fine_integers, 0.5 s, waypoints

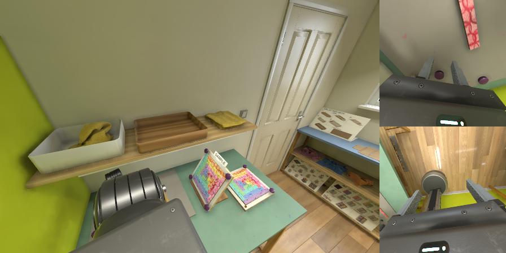R 459 -279 454, 0 0 -100, 0 -100 0, 110. L -31 705 66, 1 0 -100, -65 -76 0, 43. Base. Head 61 28. Camera 95 80 848, 43 77 -47, 87 -49 0
45851,-27871,45402,-31413,0,7,11000,-3131,70525,6603,29416,-10967,133,4262,0,0,0,10631,4885

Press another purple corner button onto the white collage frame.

45842,-27887,45401,-31420,0,-19,11000,-9829,75171,5730,29724,-10157,23,4262,-15,0,5,10611,4897
